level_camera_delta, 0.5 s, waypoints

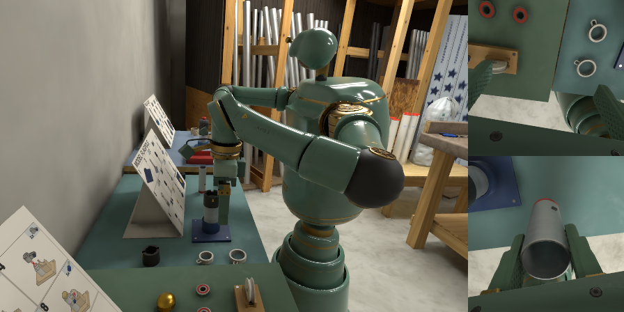R -5 380 956, 0 100 1, -23 -1 97, 41. L -5 318 565, 1 100 0, -6 0 100, 110. Base. Camera 575, 2 33 94, 100 -7 0

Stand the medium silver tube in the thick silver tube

R470424393500596501490 L500500500 B500500500
